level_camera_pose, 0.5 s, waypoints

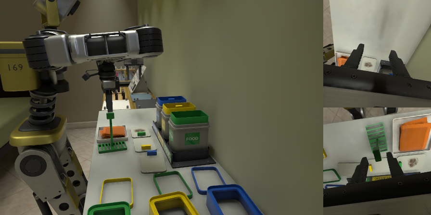R -220 266 938, 1 100 0, -32 0 95, 42. L -164 205 1377, 0 100 0, 98 0 22, 58. Base. Camera 457, 0 27 96, 100 0 0
R445567484501600500468500595042 L459551594500600500598500522058 B500500500

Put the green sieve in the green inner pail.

R445575484501600500468500595042
